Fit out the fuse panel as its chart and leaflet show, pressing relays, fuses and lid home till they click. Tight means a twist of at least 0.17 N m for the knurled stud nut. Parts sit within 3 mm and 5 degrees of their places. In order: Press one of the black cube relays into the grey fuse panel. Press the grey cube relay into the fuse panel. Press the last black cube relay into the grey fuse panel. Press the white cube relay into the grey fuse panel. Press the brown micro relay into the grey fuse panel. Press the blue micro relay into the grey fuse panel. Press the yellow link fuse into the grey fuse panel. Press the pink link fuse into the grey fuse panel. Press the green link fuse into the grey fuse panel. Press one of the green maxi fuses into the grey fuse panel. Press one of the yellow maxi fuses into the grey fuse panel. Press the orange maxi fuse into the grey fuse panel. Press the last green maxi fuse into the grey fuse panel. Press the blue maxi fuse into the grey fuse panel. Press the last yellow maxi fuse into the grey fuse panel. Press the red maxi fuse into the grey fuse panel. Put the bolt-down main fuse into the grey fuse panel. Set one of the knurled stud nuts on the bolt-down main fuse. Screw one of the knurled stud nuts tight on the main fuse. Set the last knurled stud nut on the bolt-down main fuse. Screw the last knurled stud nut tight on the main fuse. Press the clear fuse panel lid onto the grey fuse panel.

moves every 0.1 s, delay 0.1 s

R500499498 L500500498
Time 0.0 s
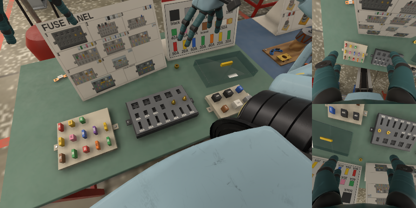C559 R534571361501600500417500445112t519434631i519566631m481566631r481434631e592537316 L431547331500600500584500555112t519566631i519434631m481434631r481566631e427510257 E467559

B497498497
B488492491
R501499498 L501499497 B475484482
B464477473
B455472466
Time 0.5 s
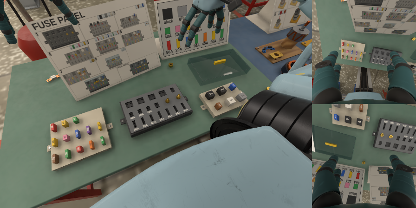C559 R534571361501600500416501445112t519434631i519566631m481566631r481434631e590537317 L432547331500600500584500555112t519566631i519434631m481434631r481566631e425510256 E467559

B449469462
B446468460
B447468461
B452471464
B460475470
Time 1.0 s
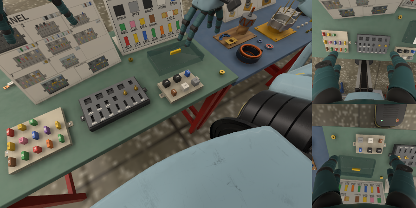C559 R533571361500600500417500445112t519434631i519566631m481566631r481434631e591537317 L431546331500600500584500555112t519566631i519434631m481434631r481566631e426510257 E467559

B470481477
B482489486
hold
hold
hold
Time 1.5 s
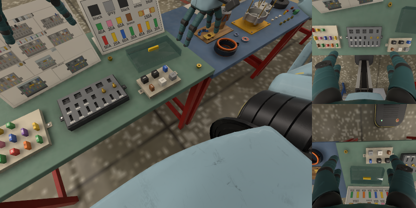C559 R533571361501600500417500445112t519434631i519566631m481566631r481434631e591536317 L430547332500600500583500555112t519566631i519434631m481434631r481566631e426511257 E467559

hold
hold
hold
hold
hold
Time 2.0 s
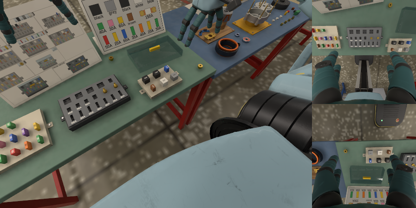C559 R533571361500600500417500445112t519434631i519566631m481566631r481434631e591537317 L431546331500600500584500555112t519566631i519434631m481434631r481566631e426510257 E467559

hold
hold
hold
E501500
E514497
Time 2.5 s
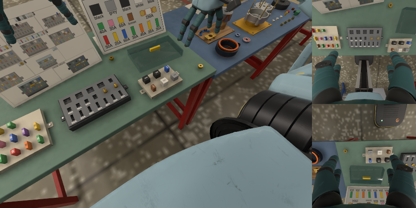C559 R534571361501600500417500445112t519434631i519566631m481566631r481434631e592537316 L431546332500600500584500555112t519566631i519434631m481434631r481566631e427510257 E467559

E542491
E575484
E600479
E608477
E594480
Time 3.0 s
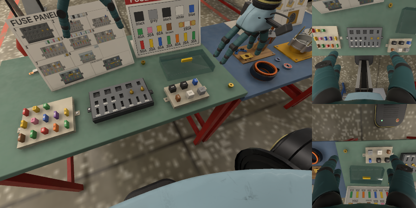C555 R576572339500600499402500478112t519434631i519566631m481566631r481434631e615538277 L470548347500600500598500522112t519566631i519434631m481434631r481566631e440512279 E487554

E563486
hold
hold
hold
hold
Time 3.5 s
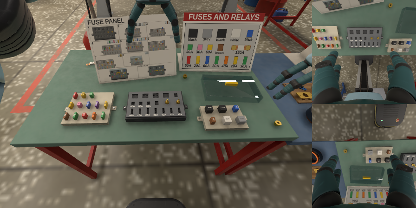C552 R598573319500600499400500500112t519434631i519566631m481566631r481434631e622539249 L496549350500600500600500500112t519566631i519434631m481434631r481566631e451512290 E500552

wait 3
L497502499500499500500
L494506500499495500500
L489514502497490499500
L483524503495483499500e482512512
L477534504494476499500e473517516
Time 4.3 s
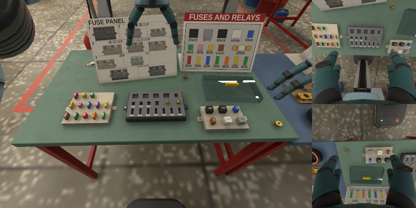C552 R598573319500600499400500500112t519434631i519566631m481566631r481434631e622539249 L493552351500600497600500509112t519566631i519434631m481434631r481566631e449514291 E500552

L472543504493469499500e464523518
L467550503492463499500e457527517
L464555501492457499500e451533517
L461558499493452499500e444539514
L459559496494447499500e439545509
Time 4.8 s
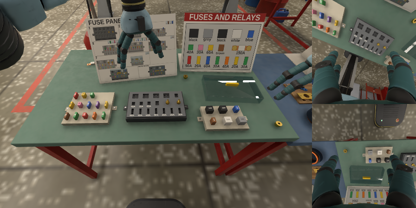C552 R598573319500600499400500500112t519434631i519566631m481566631r481434631e622539249 L482572352506599488582502557112t519566631i519434631m481434631r481566631e431524298 E500552

L456558494495442499500e435548501
L454554492497438498500e434551494
L451549491499434497500e432553484
L447543490501431496500e433554475
L444536489502430496500e435548464
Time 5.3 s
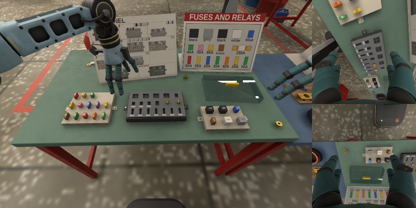C552 R598573319500600499400500500112t519434631i519566631m481566631r481434631e622539249 L462596349518598497502503600112t519566631i519434631m481434631r481566631e404544295 E500552

Re499498502 L441528488504429495500e441542456
L439521487506430494500e447535451
L439513486508432494500e452527446
L441506485510436494500e459519445
L445500484512441494500e465511445
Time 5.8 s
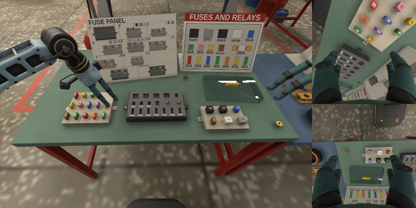C552 R598573319500600499400500500112t519434631i519566631m481566631r481434631e622539249 L441602346517596522426498567112t519566631i519434631m481434631r481566631e382558275 E500552

L451495483513448494500e473504450
L457492483512455494500e478499454
L465490485512463494500e485496462
L472491486510471495500e488494467
L480492489508479497500e492495476
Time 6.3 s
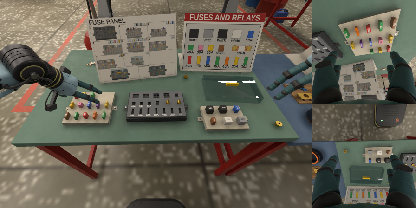C552 R598573319500600499400500500112t519434631i519566631m481566631r481434631e622539250 L424599341504589545401498512112t519566631i519434631m481434631r481566631e373558257 E500552

L487494492505486498500
L493496495503492499500
hold
hold
hold
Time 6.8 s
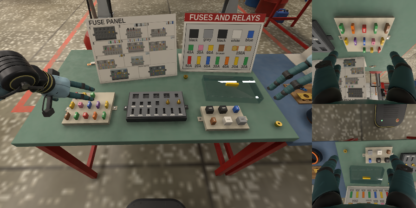C552 R598573319500600499400500500112t519434631i519566631m481566631r481434631e622539250 L420598339500587550400500499112t519566631i519434631m481434631r481566631e372557253 E500552

hold
hold
hold
hold
L500499498
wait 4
R499500500
R498503501501500499500
R496507504502500498500
R494513508504500497500e500506505
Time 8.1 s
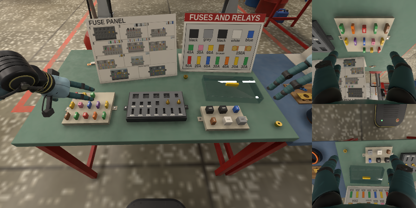C552 R598574319501600500400501500112t519434631i519566631m481566631r481434631e622539250 L420598339500587550400500499112t519566631i519434631m481434631r481566631e372557253 E500552

R491518511505501497500e500510508
R489524514507501496500e500512509
R487527516509501496500e501513506
R484530518511500496500e501514506
R481532518513500497500e501517506
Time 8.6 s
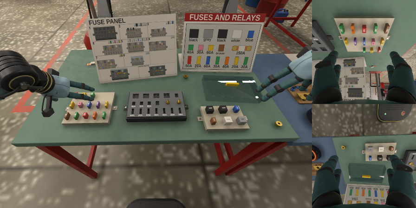C552 R593583326507599509400507501112t519434631i519566631m481566631r481434631e622543253 L420598339499587550400500499112t519566631i519434631m481434631r481566631e372557253 E500552

R479533517514500498500e501518505
R477532516515500500500e502519502
R476530514516499501500e502519500
R476527512516499502500e502519498 Le501502501
R476524509516498503500e502518496 Le501502501
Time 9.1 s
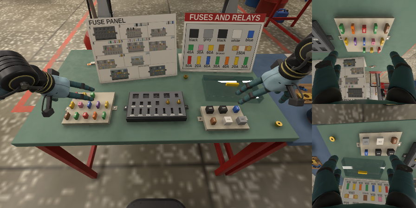C552 R584596333508596528400508502112t519434631i519566631m481566631r481434631e623550254 L420597339500587550400500499112t519566631i519434631m481434631r481566631e372556253 E500552

R477520507515498504500
R478516505514498504500
R480512503512498504500
R482509502511498504500
R485507500509498503500
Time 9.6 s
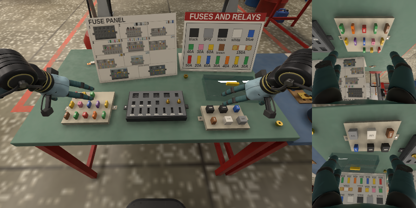C552 R577601336503590543400503501112t519434631i519566631m481566631r481434631e623553252 L420597339500587550400500499112t519566631i519434631m481434631r481566631e372556253 E500552

R489505499506498503500
R493503499504499502500
R496501499
hold
hold
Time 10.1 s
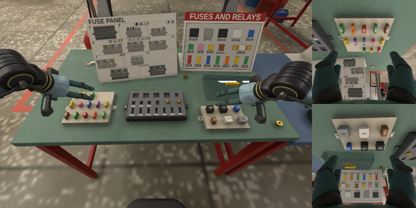C552 R573603336500587550400500500112t519434631i519566631m481566631r481434631e623553251 L420597339500587550400500499112t519566631i519434631m481434631r481566631e372556253 E500552

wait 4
R500499498
hold
hold
hold
R498501501t500506500i500494500m500494500r500506500 Lt500494500i500506500m500506500r500494500
R495503503t500512500i500488500m500488500r500512500 Lt500488500i500512500m500512500r500488500
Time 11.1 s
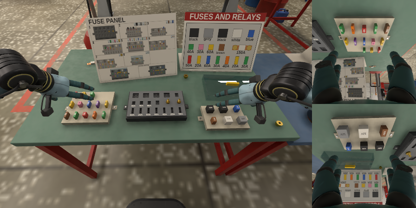C552 R572603336500587550400500500109t519438631i519563631m481563631r481437631e623553251 L420597339500587550400500499110t519563631i519437631m481437631r481563631e372556253 E500552

R493505505t500512500 Lt500488500i500512500m500512500r500488500
R492505505t500511500i500489500m500489500r500511500 Lt500489500i500511500m500511500r500489500
R491505505500499500500t500511500i500489500m500489500r500511500 Lt500489500i500511500m500511500r500489500
R491505505t500511500i500489500m500489500r500511500 Lt500489500i500511500m500511500r500489500
R491505505t500511500i500489500m500489500r500511500 Lt500489500i500511500m500511500r500489500
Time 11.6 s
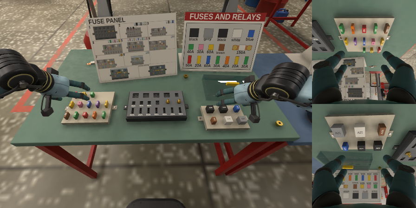C552 R569605338500587550400500499077t519454631i519547632m481547632r481453632e622554255 L420597339500587550400500499077t519546631i519453631m481453631r481547631e372556253 E500552

R492505505t500511500i500489500m500489500r500511500 Lt500489500i500511500m500511500r500489500
R492505505t500511500i500489500m500489500r500511500 Lt500489500i500511500m500511500r500489500
R492505505t500512500i500489500m500489500r500511500 Lt500488500i500511500m500511500r500489500
R492505505t500505500i500489500m500489500r500511500 Lt500488500i500512500m500512500r500488500
R492505505t500505499i500495499m500495499r500505499 Lt500488500i500512500m500512500r500488500
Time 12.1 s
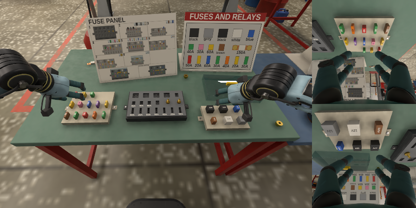C552 R566607341500587550400500499045t519470632i519532632m481532632r481468632e621555259 L420597339500587550400500499044t519528631i519468632m481468632r481532632e372556253 E500552

R492506505t500501499 Lt500494500i500512500m500512500r500488500
R491506505t500508499i500490498m500490498r500510498 Lt500495499i500506499m500506499r500494499
R492505505t500501500i500499500m500499500r500501500
R492505505500499500500t500508498i500487497m500487497r500513497 Lt500493498i500508497m500508497r500492497
R492505505t500497501i500502501m500502501r500498501 Lt500501500i500501500m500501500r500499500
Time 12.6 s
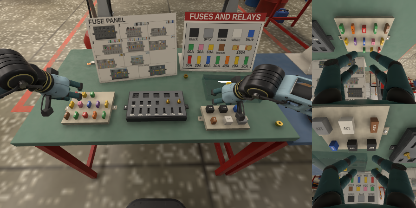C552 R563610343500587550400500499033t519476630i519525630m481525630r481475630e619556264 L420597339500587550400500499024t519519630i519479630m481479630r481521631e372556253 E500552

R491505505t500497501 Lt500495499i500510498m500510498r500490498
R491505505 Lt500503501i500499501m500499501r500501501
R492506505 Lr500502501
R493507505i500501500m500501500r500499500 Lt500503501
R494508504
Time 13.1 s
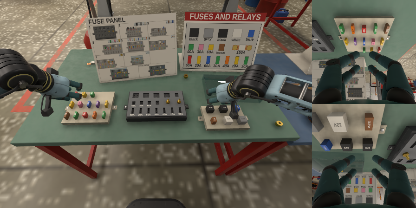C552 R559613346499587549400500498038t519473631i519527631m481527631r481473631e617557268 L420597339500587550400500499023t519520631i519481631m481481631r481519631e372556252 E500552

R494508503
R495509502
R497510501
R498510501
R499511500
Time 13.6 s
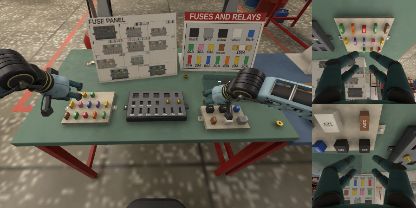C552 R558616347499587549400500498038t519473631i519527631m481527631r481473631e616559270 L420597339500587550400500499023t519520631i519481631m481481631r481520631e372556252 E500552

R500511500
R500511499
R500511499
R500512499
R500511499
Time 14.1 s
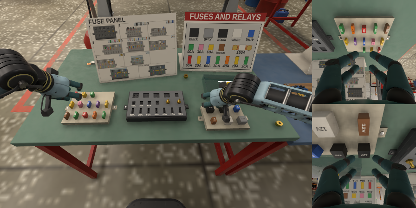C552 R558621347499587549400500498038t519473631i519527631m481527631r481473631e615561270 L420597339500587550400500499023t519520631i519481631m481481631r481520631e372556252 E500552

R500508499
hold
hold
hold
hold
Rt500511500i500489500m500489500r500511500
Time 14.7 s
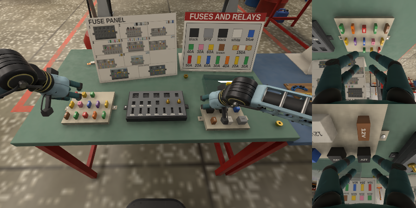C552 R558623347499587550400500498038t519473631i519527631m481527631r481473631e615561270 L420597339500587550400500499023t519520631i519481631m481481631r481520631e372556252 E500552

R501499499t500508498i500488497m500488497r500512497
Rt500504500i500496500m500496500r500504500
Rt500502500i500498500m500497500r500503500
Rt500514495i500482493m500484494r500516494
Rt500525489i500465482m500468483r500532483
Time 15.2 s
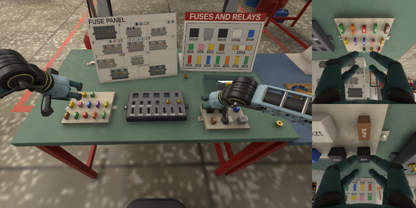C552 R558623347499587550400500498024t519480631i519520631m481516630r481484630e615561270 L420597339500587550400500499023t519520631i519481631m481481631r481520631e372556252 E500552

Rt500529484i500457472m500463474r500537474
Rt500528486i500458473m500474482r500526482
R500494499i500457472
R500483499m500474482r500526482
R497470500e499489503
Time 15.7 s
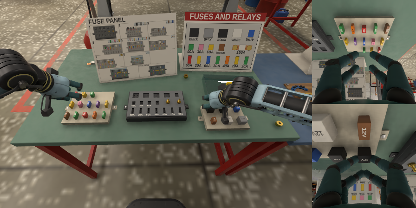C552 R558622347499587550400500498021t519483630i519520631m481505626r481495626e615561270 L420597339500587550400500499023t519520631i519481631m481481631r481520631e372556252 E500552

R491459501e497487507
R478460504e490487518
R461472509i500458473m500475482r500525482
R446485512
R437495515t500526487i500458474m500476483r500524483
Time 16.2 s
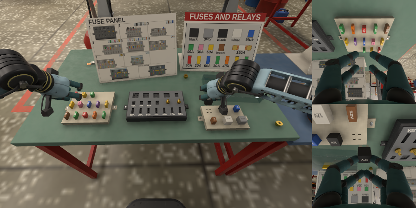C552 R548609350499587549400500498021t519483630i519520631m481505626r481495626e611557278 L420597339499587550400500499023t519520631i519481631m481481631r481520631e372556253 E500552

R434498515500500501500
R433499514e450504543
R433499514e448500539
R433499514
R433499515
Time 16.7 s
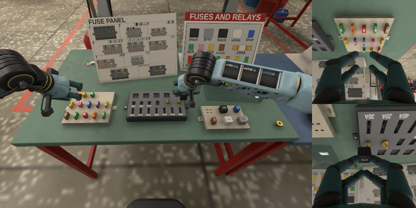C552 R521609356499587549400500498021t519483630i519520631m481505626r481495626e591558295 L420597338499587550400500499023t519520631i519481631m481481631r481520631e372556252 E500552

R433499515501500501500
R434499514
R434499514501500502500
R434499514
R434499515
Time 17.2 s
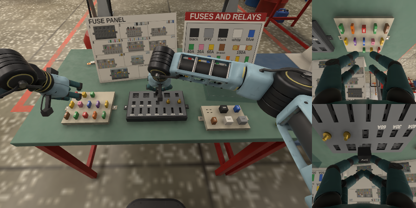C552 R492609363498587549400499499021t519483630i519520631m481505626r481495626e566559304 L420597338499587550400500499023t519520631i519481631m481481631r481520631e372556252 E500552

R438502514
R443507513502499502500
R457514509
R474519505
R490519502
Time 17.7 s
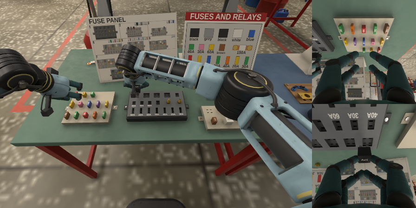C552 R474612367497587549400498498021t519483630i519520631m481505626r481495626e543561303 L421597338500587550400500499023t519520631i519481631m481481631r481520631e372556252 E500552

Rt500525488i500458473
R501506500
hold
hold
hold
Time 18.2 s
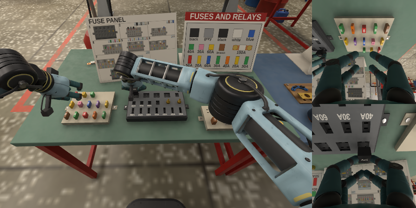C552 R473616367497587550400497498021t519483630i519520631m481505626r481495626e542562302 L421597338500587550400500499023t519520631i519481631m481481631r481520631e372556252 E500552

hold
hold
R503499499
hold
R503499499
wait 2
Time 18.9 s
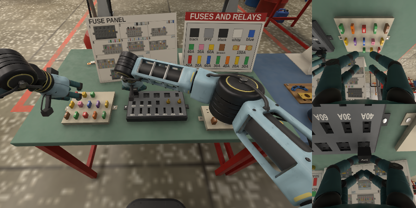C552 R473616367496587550400497498021t519483630i519520631m481505626r481495626e543562302 L421597338500587550400500499023t519520631i519481631m481481631r481520631e372556252 E500552

hold
R501500497499499500500
R501500496499498501500
R501502496
R501503497
R501504498
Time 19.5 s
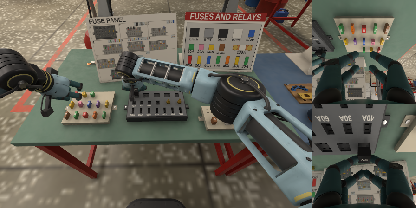C552 R473616367495587549400497496021t519483630i519520631m481505626r481495626e544563302 L421597338500587550400500499023t519520631i519481631m481481631r481520631e372556252 E500552

R501504498
R501506498
R501507498
R501506499
hold
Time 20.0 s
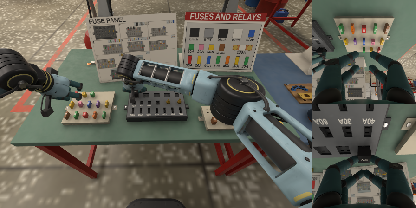C552 R473619366495587549400496496021t519483630i519520631m481505626r481495626e544564302 L421597338500587550400500499023t519520631i519481631m481481631r481520631e372556252 E500552

Rt500525489i500458472
hold
hold
R501505499
R501508499
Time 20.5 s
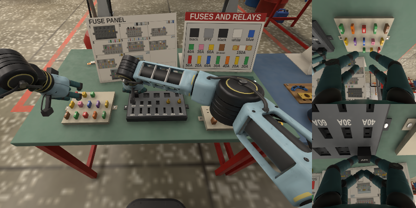C552 R473619367495587549400496496021t518482630i519519631m481505626r481495626e543564302 L421597339500587550400500499023t519520631i519481631m481481631r481520631e372556253 E500552

R501510499
R501511499
R501512499
R501513500
R501512500t500527486i500460475
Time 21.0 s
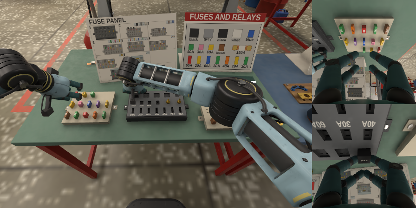C552 R473621367495587549400496496021t518482630i519519630m481505626r481495626e542565303 L420597339500587550400500499023t519520631i519481631m481481631r481520631e372556253 E500552

hold
R502504499
R501500499t501528486i500458473m500475482r500525482
R501498499
R501496499
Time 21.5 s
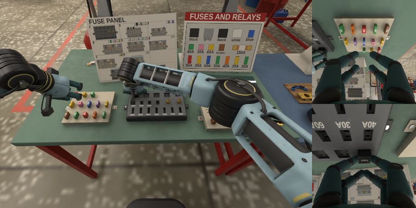C552 R473621367495587549400496496021t518483629i519520630m481505626r481495626e543565302 L420597339500587550400500499023t519520631i519481631m481481631r481520631e372556253 E500552

hold
R501496498
hold
R501497498500500500500
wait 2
Rt500515494i500476490m500486492r500514492
Rt500501500i500501500m500499500r500499500
Rt500498500i500502500m500502500r500498500
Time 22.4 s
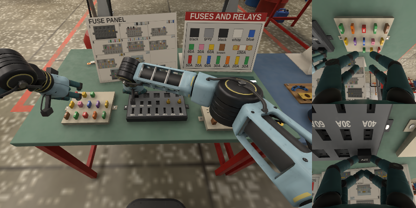C552 R473621366495587549400497496022t519482630i519520631m481505626r481495626e543565302 L421597338500587550400500499023t519520631i519481631m481481631r481520631e372556252 E500552

Rt500496500i500504500m500504500r500496500
R501498499t500492500i500507500m500513502r500488502
Rt500491500m500515503r500485503
Rt500495501i500503500m500515504r500486504
Rt500499501m500510503r500490503
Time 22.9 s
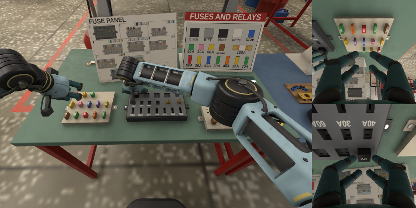C552 R473620367495587549400497496038t519473630i519528631m481518629r481482629e543565302 L421597338500587550400500499023t519520631i519481631m481481631r481520631e372556252 E500552

Ri500499500m500507502r500494502
Rr500496501
R502494498
R505483497
R516478494m500501500r500499500
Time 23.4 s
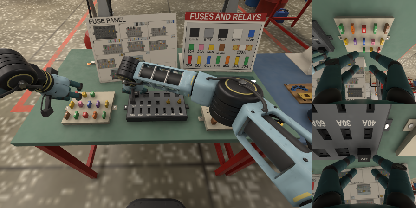C552 R473619366495587549400497496038t519473631i519527631m481526631r481474631e544564302 L421597338500587550400500499023t519520631i519481631m481481631r481520631e372556252 E500552

R534480489e539489507
R551487484
R563494481500500499500
R568497479
R569499478
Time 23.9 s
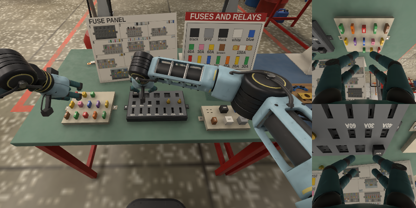C552 R491613361495587550400497496038t519473631i519527631m481527631r481473631e565561304 L421597338500587550400500499023t519520631i519481631m481481631r481520631e372556252 E500552

R569500478499501499500
R570500478e563498479
R570500478499501499500e562494474
R571500478
R571500478499501498500
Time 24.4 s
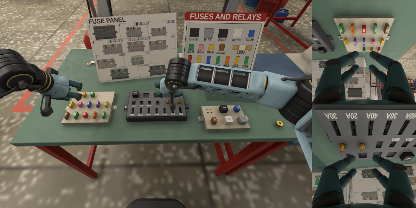C552 R518613353496587550400497496038t519473631i519527631m481527631r481473631e591560295 L420597338500587550400500499023t519520631i519481631m481481631r481520631e372556252 E500552

R570501478
R570501478
R570500478
R570500478
R570500478500500499500
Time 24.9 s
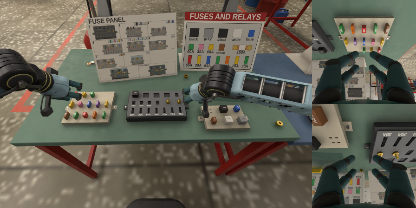C552 R543613346497587549400498497038t519473631i519527631m481527631r481473631e612559276 L420597339500587550400500499023t519520631i519481631m481481631r481520631e372556252 E500552

R570500478
R569500478500501498500
R569499478
R569500478
R564505480
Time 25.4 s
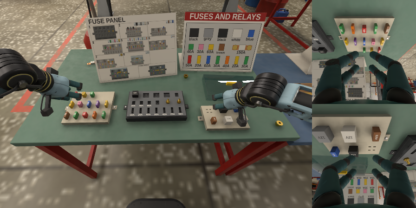C552 R570613338498587550400500497038t519473631i519527631m481527631r481473631e623555252 L420597339500587550400500499023t519520631i519481631m481481631r481520631e372556253 E500552

R555514483
R540522487
R523527492
R510524496
R503515498
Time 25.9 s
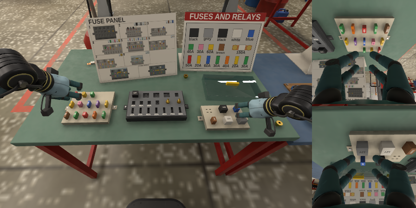C552 R588620333499587549400500497038t519473631i519527631m481527631r481473631e625554240 L420597339500587550400500499023t519520631i519481631m481481631r481520631e372556253 E500552

hold
hold
hold
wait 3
R499499500
R498499500
